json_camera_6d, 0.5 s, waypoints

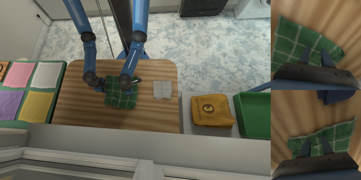R -224 -4 933, 23 32 92, 11 -95 30, 36. L -37 14 902, 12 31 94, 23 92 -33, 38. Base. Camera 1028, -12 -32 -94
{"right": {"position": [-0.224, -0.004, 0.933], "rotation": [-0.967, -0.031, 0.251, 0.109, -0.946, 0.304], "gripper": 0.036}, "left": {"position": [-0.037, 0.014, 0.902], "rotation": [0.967, -0.252, -0.036, 0.227, 0.917, -0.329], "gripper": 0.038}, "base": [0.000, 0.000, 0.000]}

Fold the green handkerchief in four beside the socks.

{"right": {"position": [-0.206, -0.004, 0.938], "rotation": [-0.986, -0.065, 0.154, 0.110, -0.946, 0.304], "gripper": 0.036}, "left": {"position": [-0.012, 0.010, 0.909], "rotation": [0.987, 0.068, -0.148, -0.110, 0.948, -0.298], "gripper": 0.038}, "base": [0.000, 0.000, 0.000]}
